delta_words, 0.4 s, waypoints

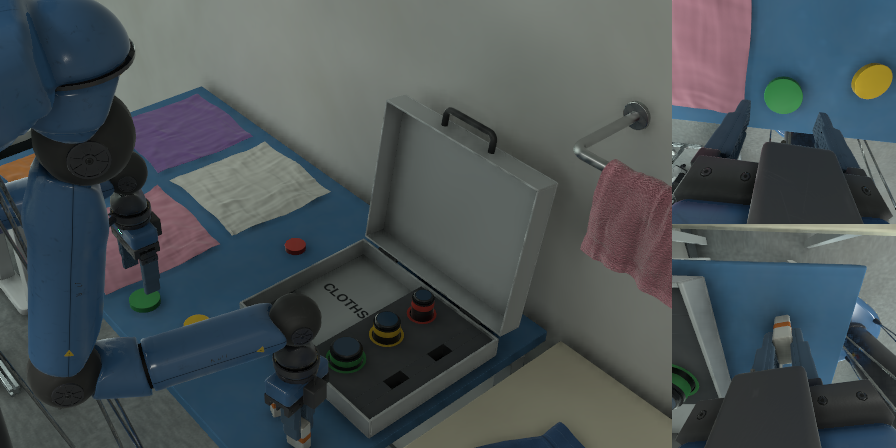R -54 1150 978, 0 100 -1, -63 0 -78, 19. L -351 1125 1311, 0 100 0, 59 0 -81, 76. Base. Camera 1198, 0 61 79, 100 0 0

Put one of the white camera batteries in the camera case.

R up 21 tipaway 1 close 6 L right 0 tipaway 0 B500500500
